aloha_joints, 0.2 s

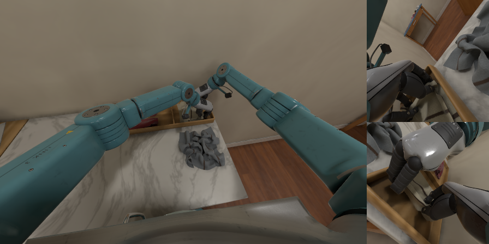R joints 72 18 -57 40 92 -68 -89, 637 -155 871, 23 1 -97, -3 100 0, 0, tips 17 45 122, 24 55 125, 4 52 123. L joints 77 -10 -86 46 84 -45 -42, 544 -158 870, 22 1 -97, -3 100 0, 0, tips 15 -43 123, 23 -55 125, 5 -53 125. Torso joints 309. Base. Camera 141 -10 1357, 60 -8 -79, -13 -99 0
[1.349, -0.175, -1.494, 0.806, 1.461, -0.785, -0.733, 0.00, 0.015, -0.043, 0.123, 0.023, -0.055, 0.125, 0.005, -0.053, 0.125, 1.259, 0.317, -0.994, 0.690, 1.609, -1.194, -1.555, 0.00, 0.017, 0.045, 0.122, 0.024, 0.055, 0.125, 0.004, 0.052, 0.123, 0.309, 0.000, 0.000, 0.000]

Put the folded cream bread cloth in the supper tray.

[1.345, -0.184, -1.492, 0.788, 1.463, -0.782, -0.744, 0.00, 0.020, -0.072, 0.108, 0.019, -0.034, 0.114, 0.005, -0.043, 0.119, 1.260, 0.309, -0.993, 0.669, 1.610, -1.193, -1.569, 0.00, 0.019, 0.073, 0.107, 0.019, 0.034, 0.115, 0.005, 0.044, 0.119, 0.309, 0.000, 0.000, 0.000]
